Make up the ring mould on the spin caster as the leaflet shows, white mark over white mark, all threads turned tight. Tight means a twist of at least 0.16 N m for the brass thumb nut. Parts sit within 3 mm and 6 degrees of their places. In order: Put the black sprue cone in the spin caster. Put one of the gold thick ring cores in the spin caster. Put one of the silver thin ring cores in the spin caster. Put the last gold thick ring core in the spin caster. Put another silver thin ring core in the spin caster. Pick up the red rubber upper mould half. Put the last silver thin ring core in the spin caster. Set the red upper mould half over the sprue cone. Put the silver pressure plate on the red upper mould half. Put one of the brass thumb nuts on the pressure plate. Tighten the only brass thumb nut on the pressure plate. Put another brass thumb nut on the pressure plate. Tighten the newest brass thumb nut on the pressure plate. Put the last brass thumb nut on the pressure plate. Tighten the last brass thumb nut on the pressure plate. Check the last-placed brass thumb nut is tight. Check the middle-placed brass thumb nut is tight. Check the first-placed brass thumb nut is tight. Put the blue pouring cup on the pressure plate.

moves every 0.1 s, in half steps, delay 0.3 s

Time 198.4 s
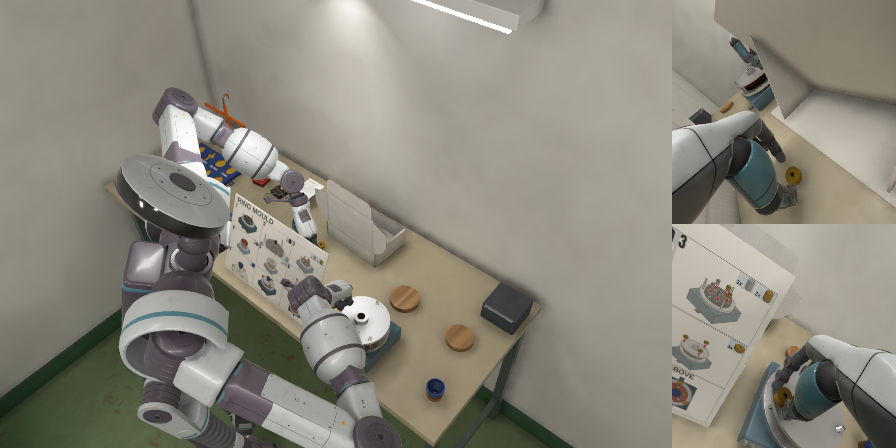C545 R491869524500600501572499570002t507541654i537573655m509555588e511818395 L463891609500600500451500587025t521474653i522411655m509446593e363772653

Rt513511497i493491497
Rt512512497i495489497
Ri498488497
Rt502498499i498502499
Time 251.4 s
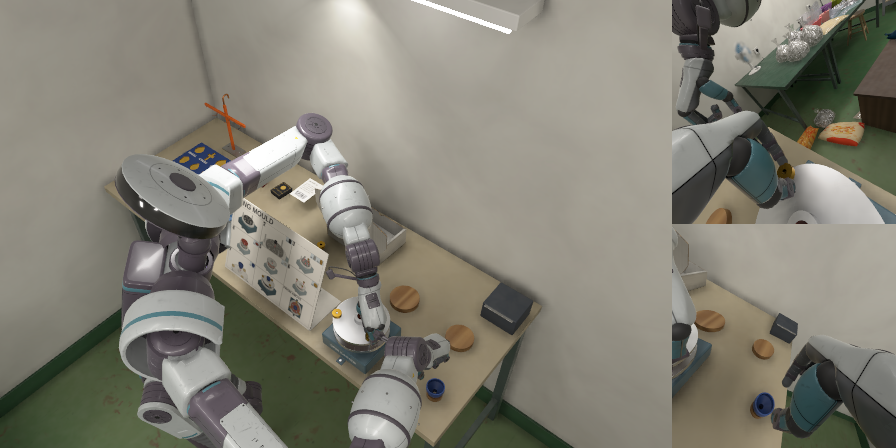C545 R554858468500600499577500563022t521529653i522588655m509554593e488789347 L515867502500600500467500594011t522463653i523420655m509444578e473785632

Lt500505500i500495500m500500503
Lm500500504
Lt500502500
Lm500500503
Lt500499500i500501500
Lt500495499i500505499
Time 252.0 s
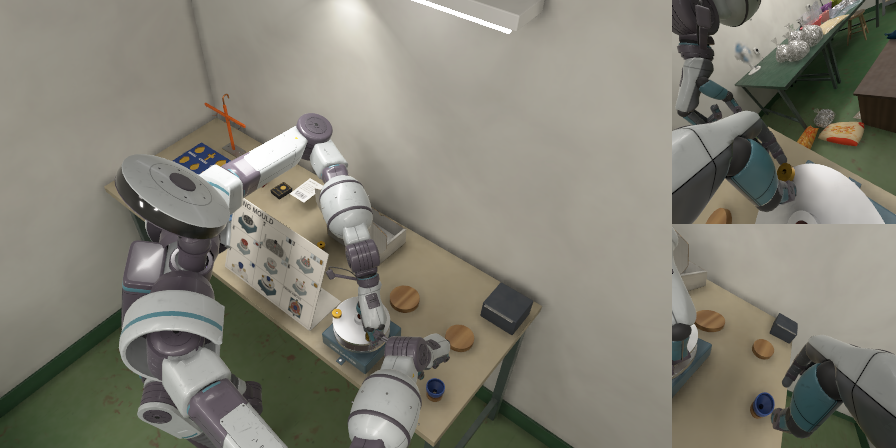C545 R554858468500600499577500563022t521529653i522588655m509554593e488789347 L515867502500600500467500594018t522468653i523415655m509444583e473785632

Lt501489498i501511498m500500501
Lt501485498i502514498
Lt498487498i502514498m500500501
Li503513497
Lt497487497i504514497m500500501
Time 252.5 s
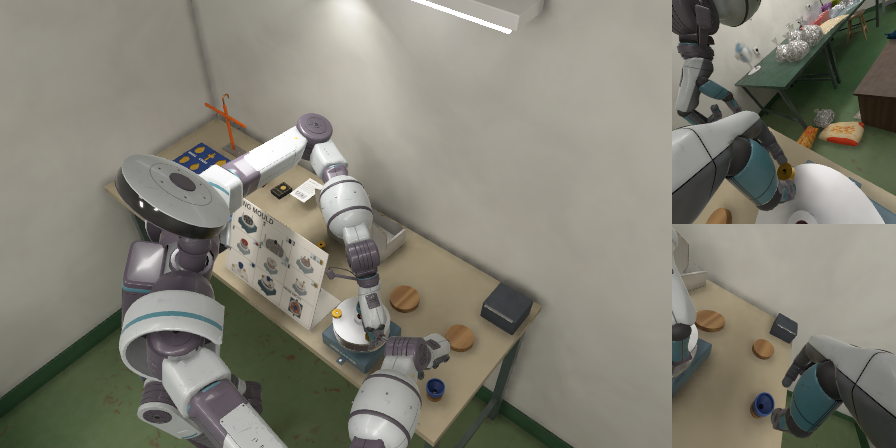C545 R554858468500600499577500563022t521529653i522588655m509554593e488789347 L515867502500600500467500594011t522464652i523420655m509444585e473785632

Lt496486497i505514496
Lt496485497i505514496
Lt496483497i505515496
Lt497482497i504516496
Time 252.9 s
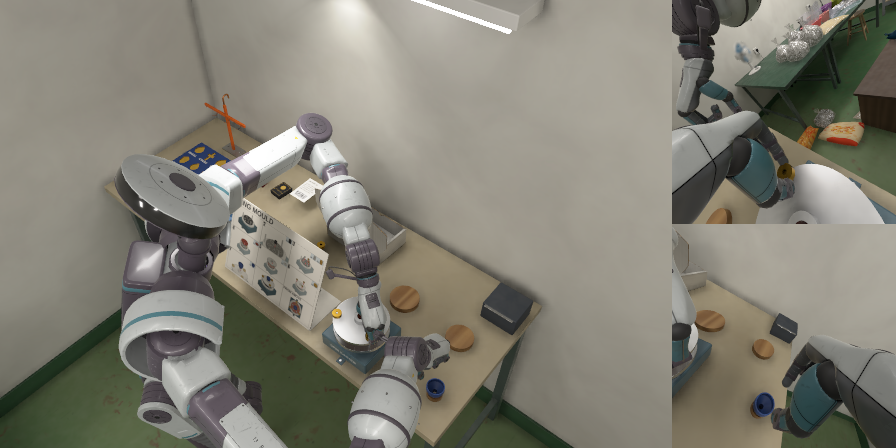C545 R554858468500600499577500563022t521529653i522588655m509554593e488789347 L515867501500600500467500594010t519463653i526421656m509444586e473785632

Lt499482497i502516496m500500501
Lt502483498i500516496
Lt497497500i503503500
Lt496500500i504500500
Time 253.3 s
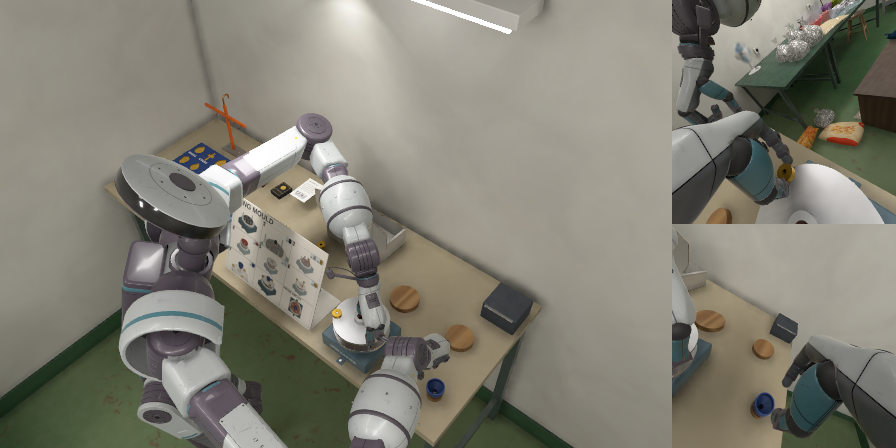C545 R554858468500600499577500563022t521529653i522588655m509554593e488789347 L515867502500600500467500594004t509459653i536424656m509444586e473785632

Lt496501500i503498500
Lt501504500i500496500
Lt508508500i493492500
Lt514510500i486491500
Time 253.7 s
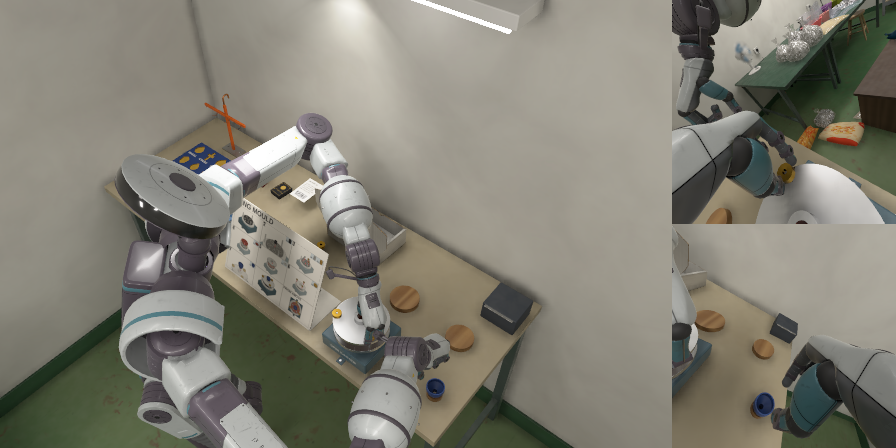C545 R554858468500600499577500563022t521529653i522588655m509554593e488789347 L515867502500600500467500594001t503457653i541426656m509444587e473785632

Lt516508500i485493500
Lt511501499i490500499
Lt506493498i496507498
Lt503487498i500513498
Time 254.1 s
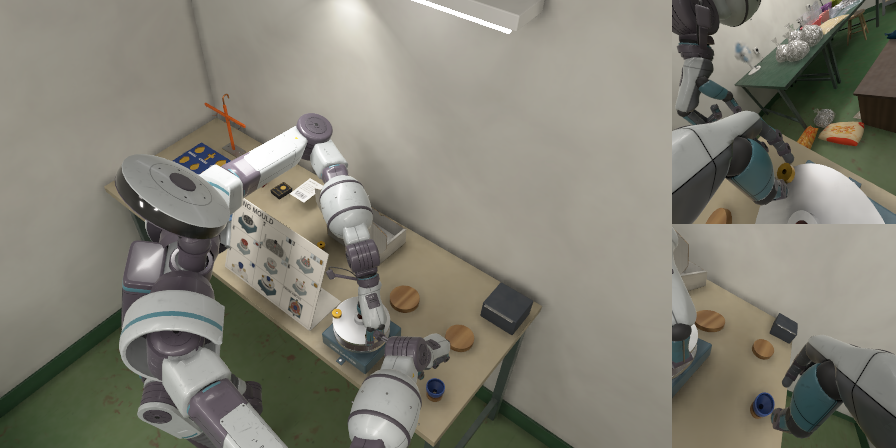C545 R554858468500600499577500563022t521529653i522588655m509554593e488789347 L515867502500600500467500594014t514465653i531417656m509444587e473785632

Lt502486498i501514498
Lt498487497i502514497
Li503513497
Lt497486497i505514496
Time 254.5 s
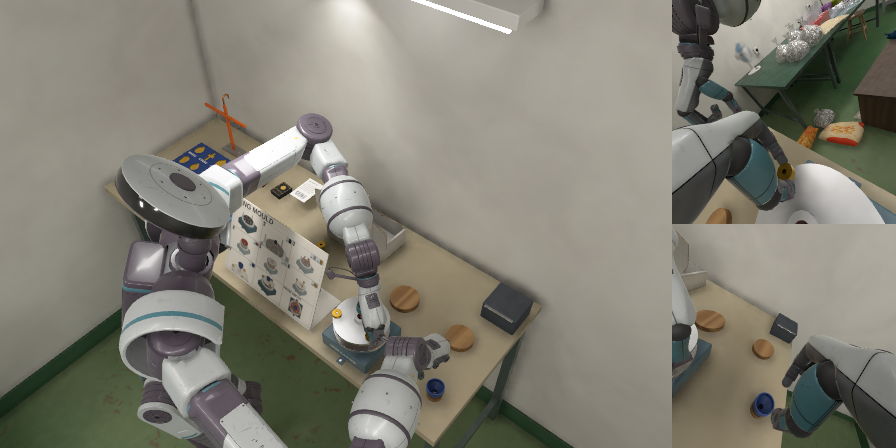C545 R554858468500600499577500563022t521529653i522588655m509554593e488789347 L515867502500600500467500594011t522464653i524420655m509444587e473785632

Lt496485497i506514496
Lt495484497i505515496
Lt497483497i504516496
Lt499482497i503516496
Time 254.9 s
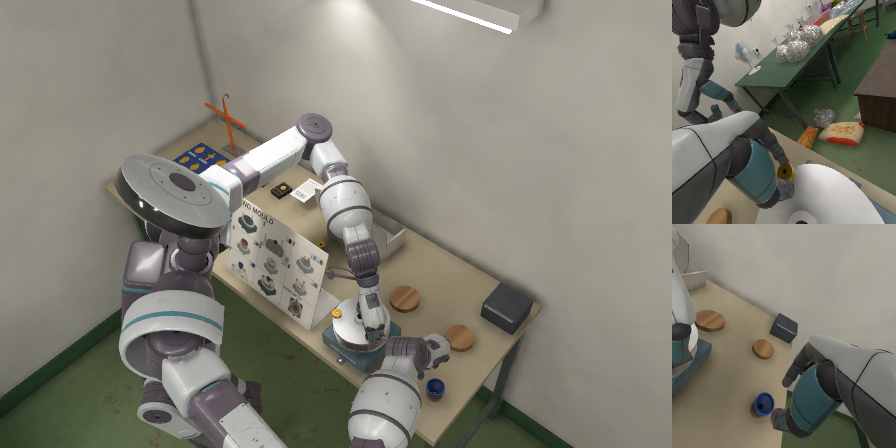C545 R554858468500600499577500563022t521529653i522588655m509554593e488789347 L515867502500600500467500594010t518463653i527421656m509444587e473785632

Lt501483498i501516496
Lt503483498i499515496
Lt496498500i503501500
Lt495501500i504498500
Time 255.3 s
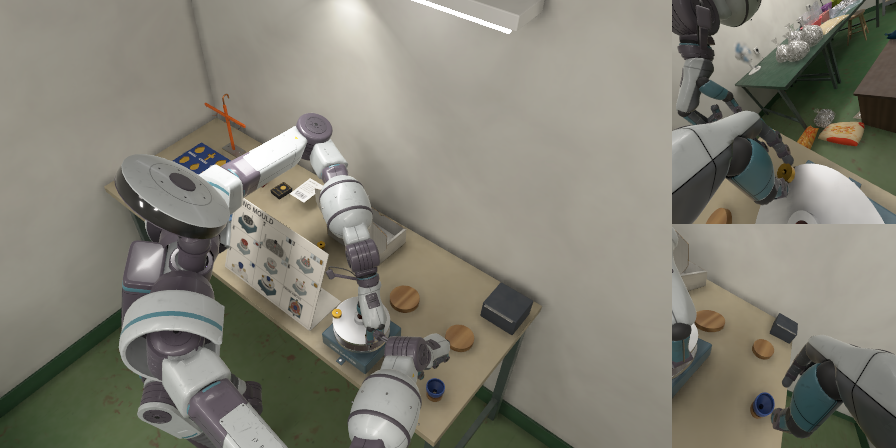C545 R554858468500600499577500563022t521529653i522588655m509554593e488789347 L515867502500600500467500594004t508459653i537425655m509444587e473785632

Lt498503500i502497500
Lt505506500i496493500
Lt512509500i488491500
Lt516509500i484492500
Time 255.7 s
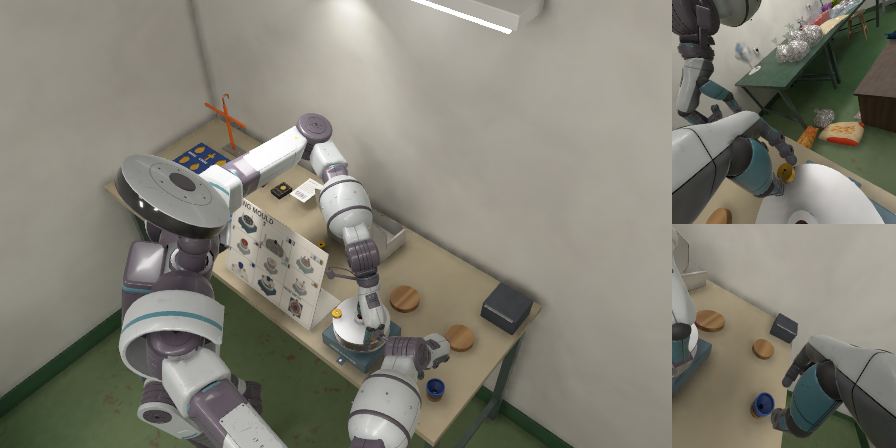C545 R554858468500600499577500563022t521529653i522588655m509554593e488789347 L515867502500600500467500594002t502457653i542426655m509444587e473785632

Lt513504500i487497500
Lt508497499i494504499
Lt504489498i499512498
Lt502485497i501515497
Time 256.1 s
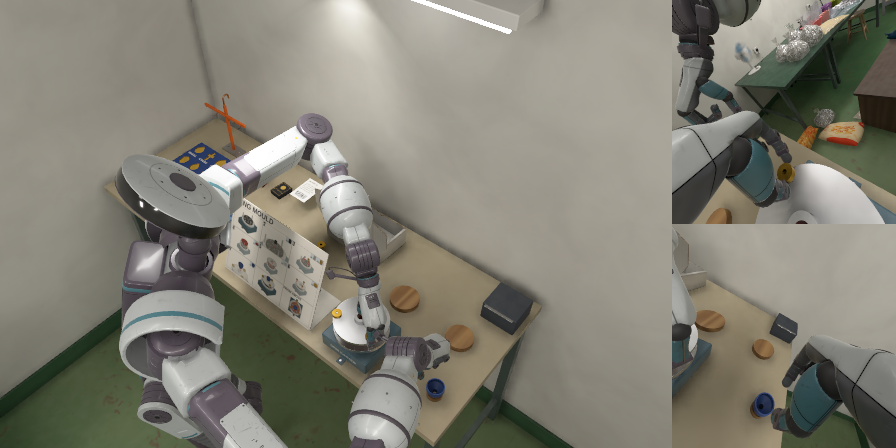C545 R554857468500600499577500563022t521529653i522588655m509554593e488789347 L515867502500600500467500594016t517466653i527416656m509444587e473785632

Lt499486497i502514497
Lt498487497i503514497
Lt497486497i504514497
Lt496485497i505515496
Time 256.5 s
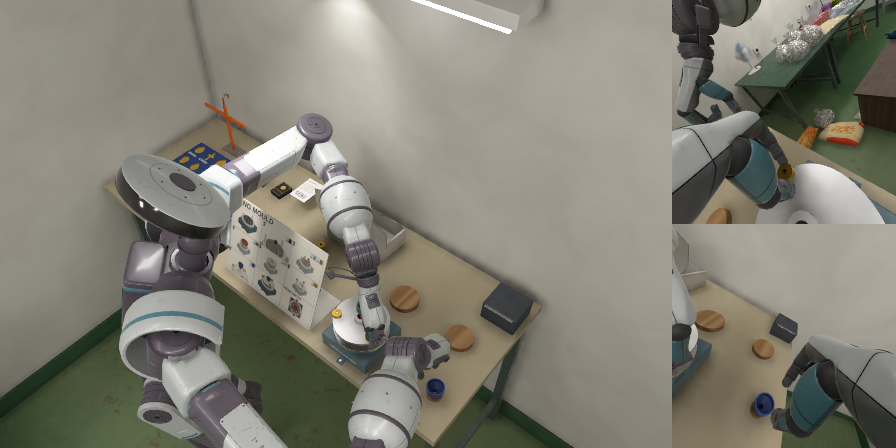C545 R554858468500600499577500563022t521529653i522588655m509554593e488789347 L515867502500600500467500594011t521464653i523420655m509444587e473785632

Lt496484497i506515496
Lt496483497i505516496
Lt498482497i503516496
Lt500482498i501516496
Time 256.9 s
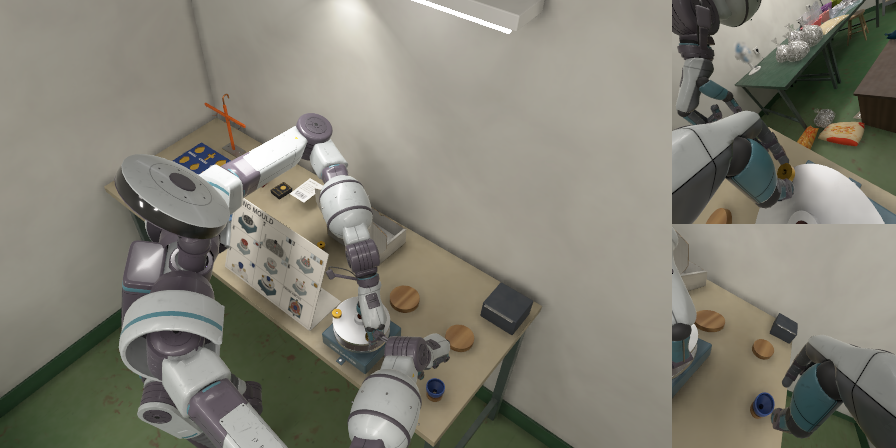C545 R554858468500600499577500563022t521529653i522588655m509554593e488789347 L515867502500600500467500594010t516463653i528420656m509444587e473785632

Lt502483498i500516496
Lt497497500i504503500
Lt496501500i505500500
Li503498500
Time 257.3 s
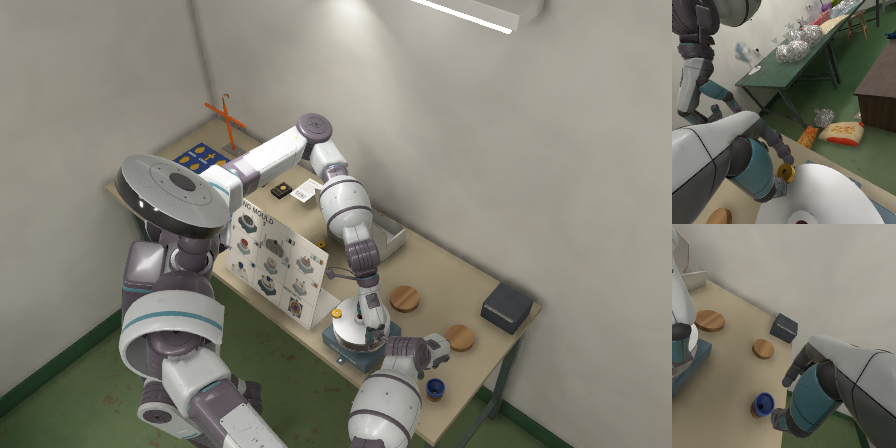C545 R554858468500600499577500563022t521529653i522588655m509554593e488789347 L515867502500600500467500594002t507457653i537425656m509444587e473785632

Lt501505500i498495500
Lt509508500i491492500
Lt515509499i485491499
Lt516507499i486494499
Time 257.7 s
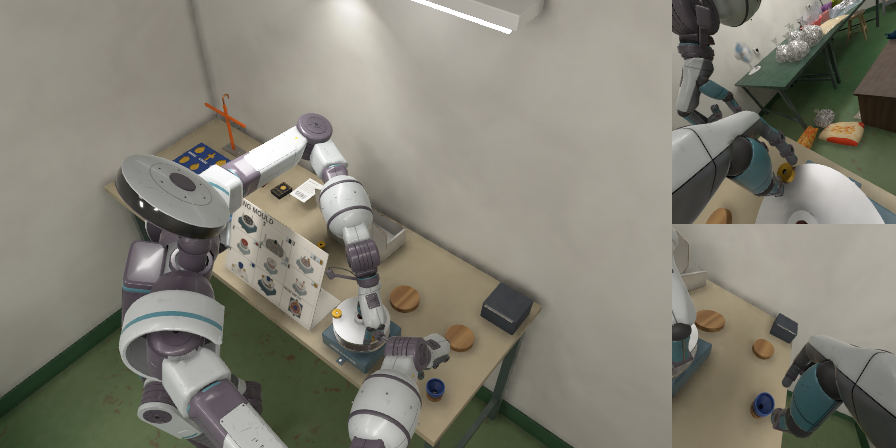C545 R554858468500600499577500563022t521529653i522588655m509554593e488789347 L515867502500600500467500594002t503458654i542425656m509444587e473785632

Lt510500499i491501499
Lt505492499i497509499
Lt502486498i500514498
Lt499486497i502514497
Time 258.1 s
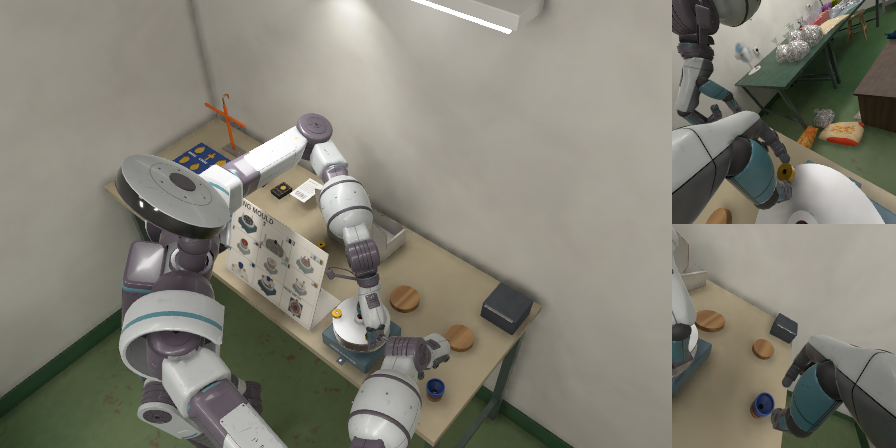C545 R554858468500600499577500563022t521529653i522588655m509554593e488789347 L515867502500600500467500594016t520467653i525416655m509444587e473785632

Lt498487497
Lt498487497i504514497
Lt497486497i505514497
Lt496485497i506515496
